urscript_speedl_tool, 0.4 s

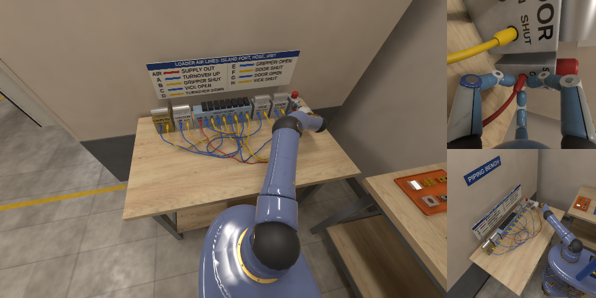R 425 647 804, -7 39 92, 61 -72 35, 23, tips 0 -20 132, 15 9 131, -17 10 132. Base. Head -12 52. Camera 710, 0 79 62, 100 0 0

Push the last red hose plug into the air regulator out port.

speedl(in_tool([0.012, 0.004, -0.042, 0.00, 0.00, 0.00]), a=5)
rq_move(213)
set_thumb([0.000, 0.000, 0.000])
set_index([0.000, 0.000, 0.000])
set_middle([0.000, 0.000, 0.000])
set_base([0.000, 0.000, 0.000])
set_head([0.00, 0.00])
